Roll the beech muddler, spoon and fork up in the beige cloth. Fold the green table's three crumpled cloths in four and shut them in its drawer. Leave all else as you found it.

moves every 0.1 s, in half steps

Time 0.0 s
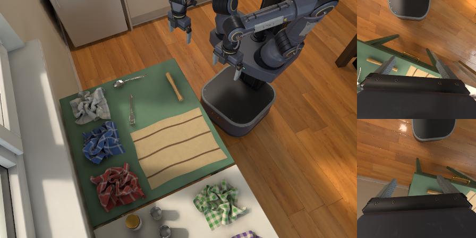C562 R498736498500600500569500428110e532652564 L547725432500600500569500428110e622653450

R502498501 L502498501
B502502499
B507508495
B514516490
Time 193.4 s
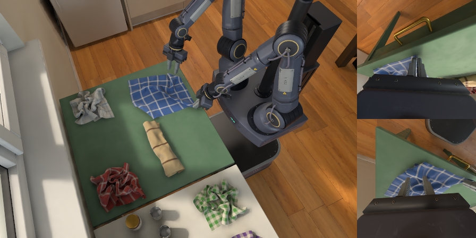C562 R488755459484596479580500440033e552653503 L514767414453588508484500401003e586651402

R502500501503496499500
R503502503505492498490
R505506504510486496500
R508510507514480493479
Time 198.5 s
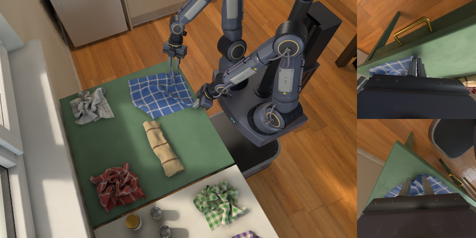C562 R489763470489596476592500460030e550652501 L514767414453588508484500401003e586651402

R494492489484510508500
R497494492489506506500
R500496494491504505500
hold
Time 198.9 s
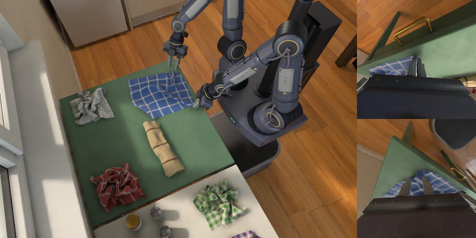C562 R488762469483593467590500455030e552652501 L514767414453588508484500401003e586651402

hold
hold
R503498499503498499500
R505498498505496498492
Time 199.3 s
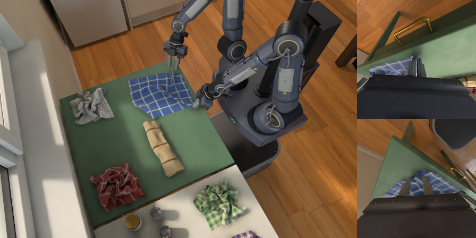C562 R488761469484593468590500456030e552652501 L514767414453588508484500401003e586651402

R510498497512492496500
R514500497517488494483
R519502497523484492500
R521502496526480489490
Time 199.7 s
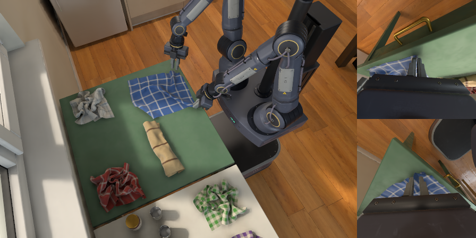C562 R491762468491597480594501465007e551652501 L514767414453588508484500401003e586651402

R521504496526480489500
R519504497523484492494
R516506498520486493500
R512506496517488494500
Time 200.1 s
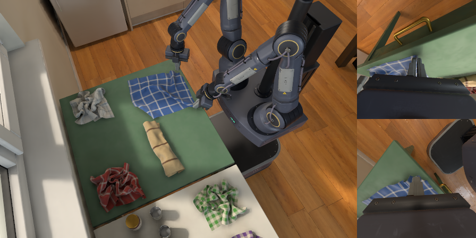C562 R494763468498600494597501476000e547652499 L514767414453588508484500401003e586651402

R510508497512492496500
R508508497507496499500
R508508497503498499500
R505510498
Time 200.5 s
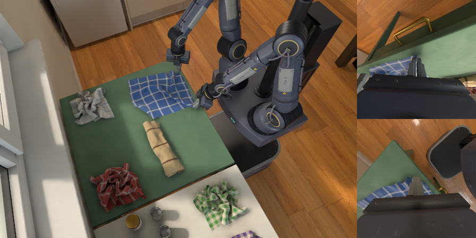C562 R496765467500600500598500480000e544652498 L514767414453588508484500401003e586651402

R505514498
R503516497
R503514499
R503512499
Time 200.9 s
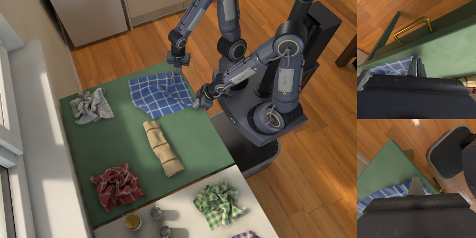C562 R496769467500600500598500480000e541652496 L514767414453588508484500401003e586651402

R503508499
hold
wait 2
R502500501
R500502500
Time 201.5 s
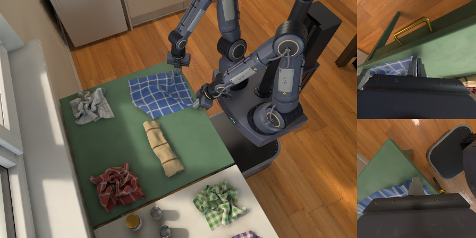C562 R496770467500600500598500480000e540652496 L514767414453588508484500401003e586651402

R503504499
R503504499
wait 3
R503502499
L501498498
R502502501
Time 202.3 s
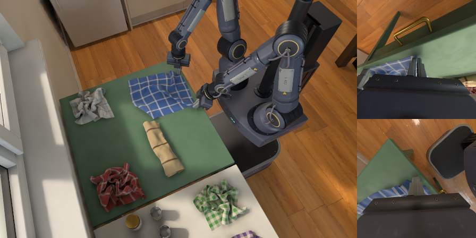C562 R496770467500600500598500480000e540653496 L514767414453588508484500401003e586651402

R500502504
R497502507
R495502511
R495502513
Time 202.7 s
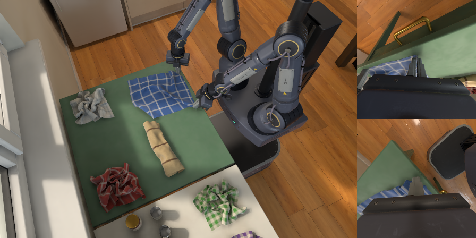C562 R495770469500600500598500480000e540653496 L514767414453588508484500401003e586651402

R494502515
R493502517
R493502517
R492502519
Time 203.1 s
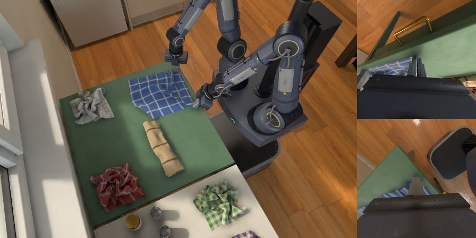C562 R493770472500600499598500480000e540653496 L514767414453588508484500401003e586651402

R492504519
R492502519
R493502517
R497502512
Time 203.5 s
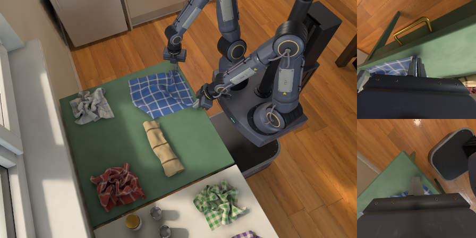C562 R491770475500600499598500480000e539653496 L514767414453588508484500401003e586651402

R499502508
R500502506
R498502504
hold
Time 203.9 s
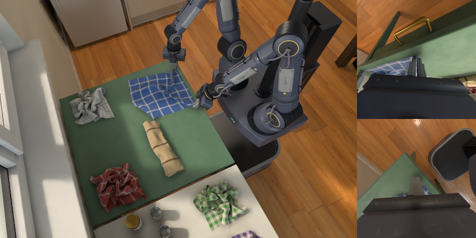C562 R491770476500600499598500480000e539653496 L514767414453588508484500401003e586651402

hold
R502502501
hold
R502500501
R502498501500502500500
R501494498497504501514
R501488498495508502508
R502482496491510505512
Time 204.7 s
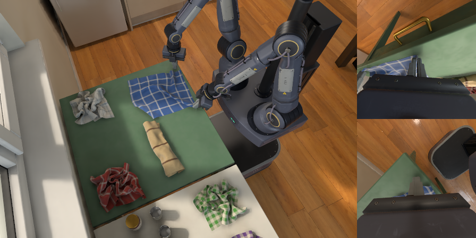C562 R491769476500600497597500477000e540653497 L514767414453588508484500401003e586651402

R500478496487512505500
R499478493483514506512
R497480490480516507500
R496484488479516509519
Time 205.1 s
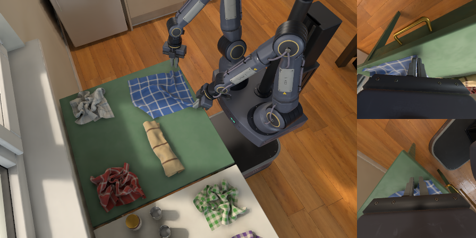C562 R490765475495599486594500467018e547652499 L514767414453588508484500401003e586651402

R495484487478514511500
R495486487478512511505
R495490487479512509500
R496494490484508507500
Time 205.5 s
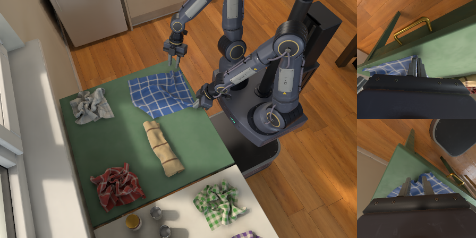C562 R489763472487595473591501459030e552652501 L514767414453588508484500401003e586651402

R497496492490506504500
hold
hold
R503498499499500502500
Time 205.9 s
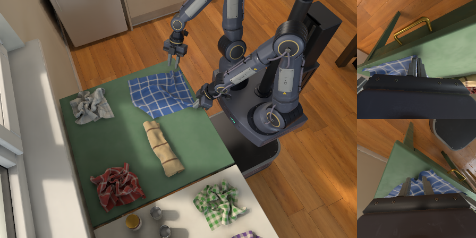C562 R488762471484593467589500455030e552652501 L514767414453588508484500401003e586651402

hold
R503498497
R505498493
R507500488497500501500
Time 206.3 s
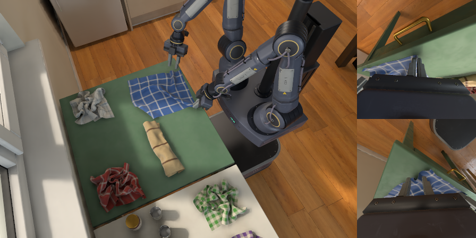C562 R488762471483593467589500455030e553652501 L514767414453588508484500401003e586651402

R509500482495502502500
R513500479494504504500
R517502474494502504500
R516504476494502504500
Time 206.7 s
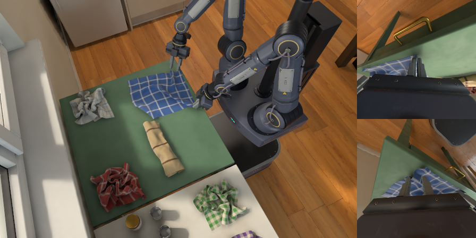C562 R491762467480591463589500454030e554652502 L514767414453588508484500401003e586651402

R513508479495502502500
R511510485497502501500
R507512488
R504514491
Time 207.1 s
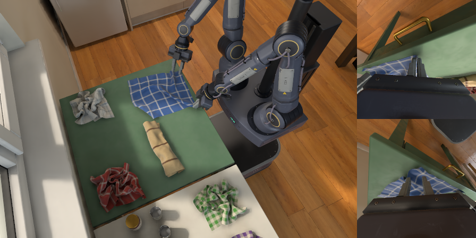C562 R493765463479590462588500453030e553652501 L514767414453588508484500401003e586651402

R504518495
R503516499
R501508498
R501504498
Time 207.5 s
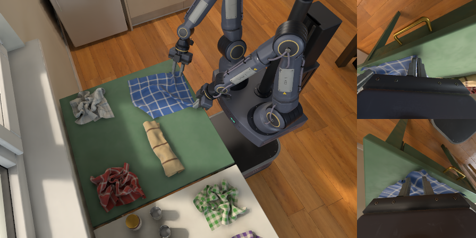C562 R493768463479590462588500453030e549652500 L514767414453588508484500401003e586651402

hold
hold
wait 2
R502500501
R502502501
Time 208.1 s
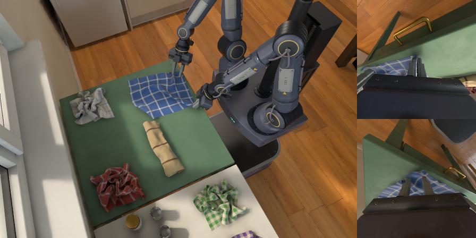C562 R493769463479590462588500453030e549652500 L514767414453588508484500401003e586651402

R503504499
hold
R503502499
R501504498499500502495
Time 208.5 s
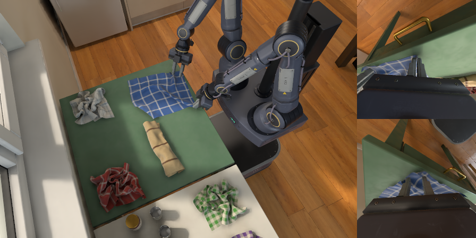C562 R493769463479590462588500453030e548652500 L514767414453588508484500401003e586651402

hold
R503502499
hold
R501500498
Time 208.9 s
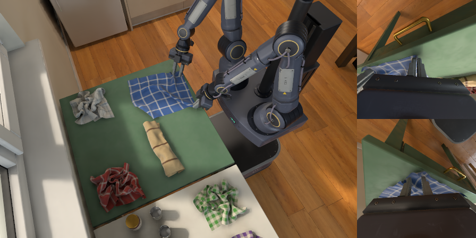C562 R493769463478589461588501453026e548652500 L514767414453588508484500401003e586651402

R501502498501500498500
R501502498500500500495
R503502499500500500500
R503500499
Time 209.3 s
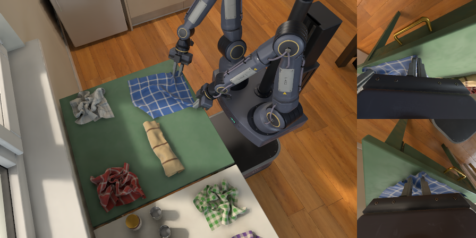C562 R493769463478589461588500452021e548652500 L514767414453588508484500401003e586651402

hold
R503502499500500500496
hold
hold
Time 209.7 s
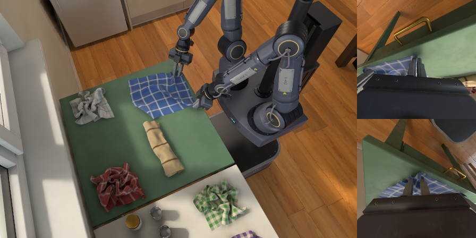C562 R493769463479589461588500452017e548652500 L514767414453588508484500401003e586651402

hold
R503502499500500500495
hold
hold
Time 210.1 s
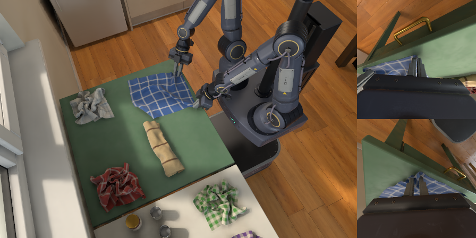C562 R493769463478589461588500452012e548652500 L514767414453588508484500401003e586651402

hold
R503502499501500498497
R503502499501500498497
hold
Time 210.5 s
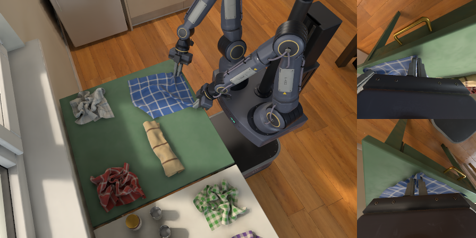C562 R493769463479590461588500452009e548652500 L514767414453588508484500401003e586651402

hold
R501502498502498501497
hold
R501500498500500500504
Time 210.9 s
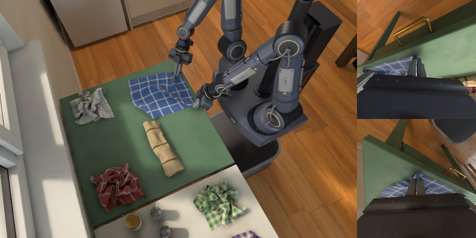C562 R493769463479590461588500453004e548652500 L514767414453588508484500401003e586651402

hold
R501502498500500500495
hold
hold
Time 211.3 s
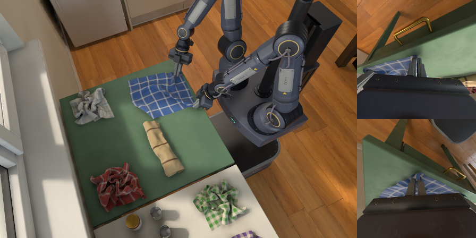C562 R493769463479590461588500453005e548652500 L514767414453588508484500401003e586651402

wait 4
R503500499
hold
hold
R501502498
hold
hold
R501496498 L501494498
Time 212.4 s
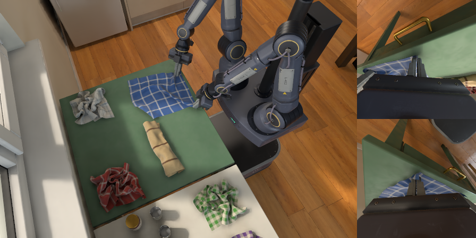C562 R493769463479590461588500453002e548652500 L514767414453588508484500401003e586651402

R501488498500502500500 L501488498
R500472496 L501476498498500499500
R500458496500504500500 L501464498499500497500
R500446496500504500500 L501452498499500497500
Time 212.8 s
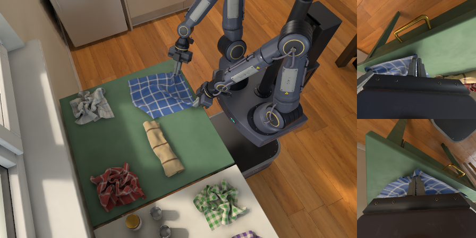C562 R493764462479590461587500451002e554652502 L514763414454589507484500401003e590650401

R500438494500504500500 L500444496500500496500e544492488
R502436490502504501500 L500440494498500495500
R503434486 L502438490498500495500
R506434481501502498500 L504438484500500496500
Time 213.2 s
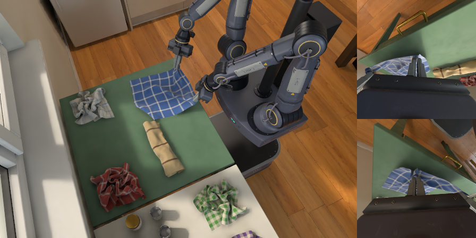C562 R493750461477590463586501449002e567654505 L514750413457590506484499401003e599648398

R508434475502502496500 L505438476500500494500
R510436470503500497500 L508438469499500493500
R513436464503500499500 L513438464498500495500
R517438459503500499500 L514438460498500495500
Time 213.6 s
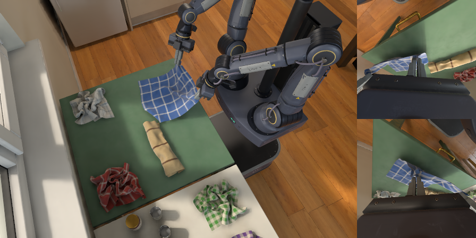C562 R494738456479591465586500448002e573655507 L515738408461592506484500401003e607647388

R517440459503500497500 L515442459498500495500
R516444457503500497500 L515446459499500493500
R517448457503500497500 L517448459499500493500
R518448456503502497500 L517448457498500495500
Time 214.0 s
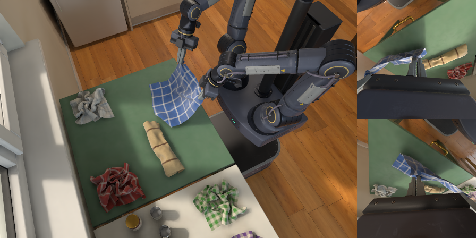C562 R498724446480592468585500448002e574656508 L519724398466594506483500401003e612648376

R520452456503502497500 L519452458498500495500
R522454457503502497500 L522454457
R525452454503500497500 L527454455500500496500
R529454451503502497500 L530456454499500493500
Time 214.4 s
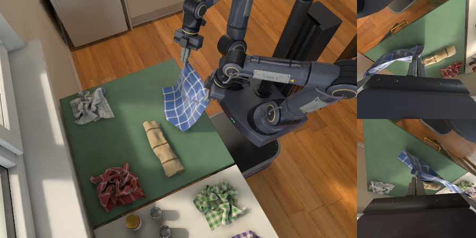C562 R502715438481594470584500446002e570655508 L523716390468595505483500401003e616651359

R530458452505502498500 L530456452
R533458451503502497500 L533456451498500495500
R536460450503502497500 L536460450
R536464450503502497500 L537464452498500495500
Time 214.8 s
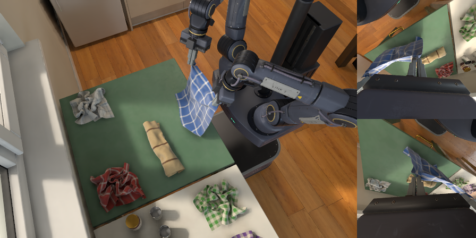C562 R510705426483595474584500445002e563654507 L531705378472596504483500401003e617659341

R538466449503500497500 L539466451499500493500
R537470452503500497500 L539470453499500493500
R537472452503500497500 L539472453498500495500
R539476453503500497500 L540476454498500495500
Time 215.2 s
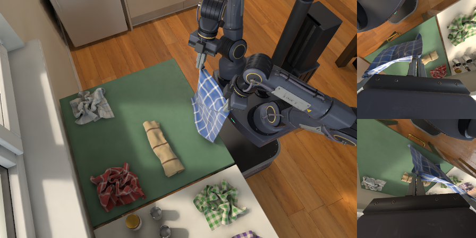C562 R517699417484596477583500445002e553652502 L538699369475597504484500401003e620666332

R542480456503500497500 L542480455498500495500e512532466
R539484462503500499500 L539484462
R532488470503500499500 L534488471499500497500
R523494481 L525492482
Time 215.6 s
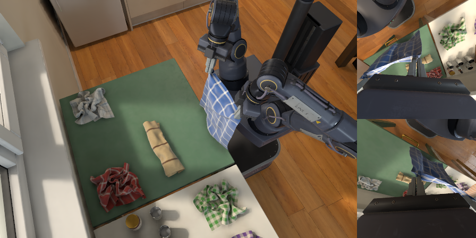C562 R526695407486597480583500445002e542652496 L547695359478598503484500401003e623672326

R513496490501500498500 L515496491499500497500
R508498497
L502498501
hold
